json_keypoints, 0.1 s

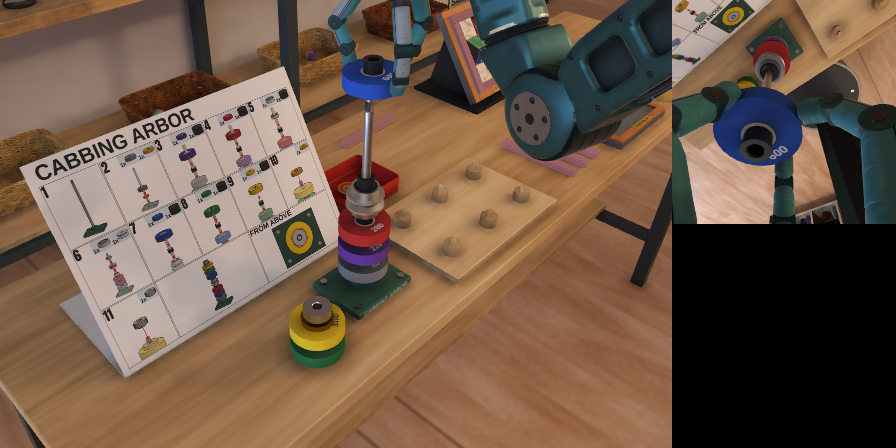R 510 -104 355, 0 0 -100, -95 -32 0, 62, tips 0 -48 152, 18 11 147, -43 25 152. Base. Camera 78 521 694, 50 -61 -61, -77 -64 0
{"arm": {"points": [509.4, -103.8, 475.0, 548.7, -90.6, 355.1, 470.9, -117.2, 354.9], "thumb": [0.0, -47.5, 152.3], "index": [18.5, 10.7, 146.8], "middle": [-42.7, 24.7, 152.4]}, "base": [0.0, 0.0, 0.000]}

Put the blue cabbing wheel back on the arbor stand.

{"arm": {"points": [510.3, -103.3, 472.1, 542.6, -92.0, 352.3, 478.9, -113.5, 352.0], "thumb": [0.0, -27.3, 148.4], "index": [18.7, 10.5, 146.8], "middle": [-17.3, 10.2, 146.4]}, "base": [-0.1, 0.0, 0.000]}
